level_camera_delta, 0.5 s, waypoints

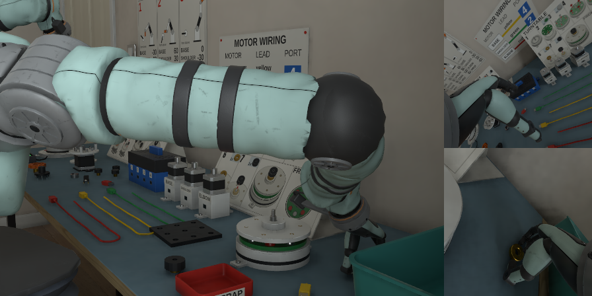R 245 340 782, 0 100 0, 88 0 48, 24, tips 13 14 90, 13 64 92, 5 37 63. L -337 31 1175, 0 100 -1, -64 -1 -76, 81, tips 13 10 103, 18 -89 104, 3 -90 105. Base. Camera 339, 0 16 99, 100 0 0

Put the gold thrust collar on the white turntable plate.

R499501500500500500494t501504500i501495500m500500500 L500500500500500500500
